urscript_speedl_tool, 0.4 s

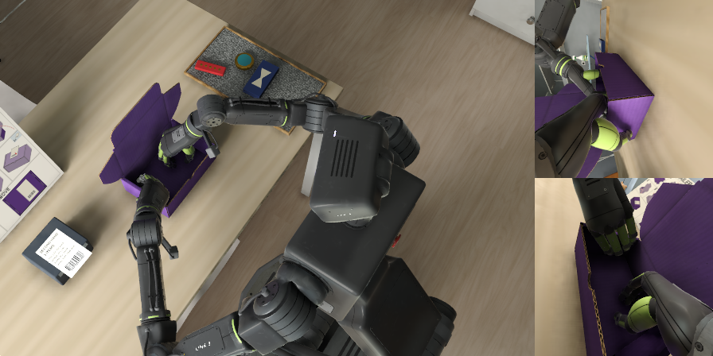R -180 1509 747, 2 100 -3, -97 2 -25, 21, tips 15 28 124, 21 64 125, 4 64 125, -13 65 121, -28 67 109. L -269 1489 632, -58 71 39, -58 -2 -82, 12, tips 15 -38 124, 21 -64 124, 4 -64 124, -13 -64 121, -28 -68 109. Base. Camera 2306, 4 91 42, 100 -4 0

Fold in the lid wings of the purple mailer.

speedl(in_tool([0.000, 0.001, 0.002, 0.00, 0.00, 0.00]), a=5) # right
rq_move(198) # right
set_thumb([0.000, 0.000, 0.000]) # right
set_index([0.000, 0.000, 0.000]) # right
set_middle([0.003, 0.002, 0.000]) # right
set_ring([0.000, 0.000, 0.000]) # right
set_little([0.000, 0.000, 0.000]) # right
speedl(in_tool([-0.082, -0.001, -0.084, 0.09, 0.46, -0.01]), a=5) # left
rq_move(93) # left
set_thumb([0.001, 0.053, 0.000]) # left
set_index([0.000, -0.036, 0.002]) # left
set_middle([0.000, -0.035, 0.002]) # left
set_ring([0.000, -0.041, 0.000]) # left
set_little([0.001, -0.033, 0.001]) # left
set_base([0.000, 0.000, 0.000])
